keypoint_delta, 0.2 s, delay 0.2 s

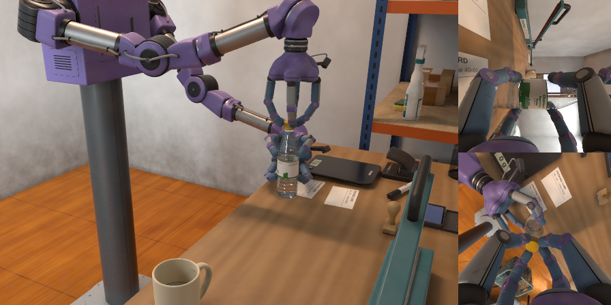R 167 308 1083, 0 100 0, -24 0 -97, 22, tips 0 -23 179, 18 5 177, 7 19 177, -27 7 180. L 165 439 1088, -18 1 -98, 69 -72 -13, 79, tips 0 50 178, 50 1 178, 1 -49 177, -48 -1 177. Camera 530, 0 35 94, 100 0 0

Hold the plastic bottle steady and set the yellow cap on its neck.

R500499500504499518496499482t500492499i512498501m495512501r493495499 L499500499493512503513490498t500487495i484487494m510514496r512512497
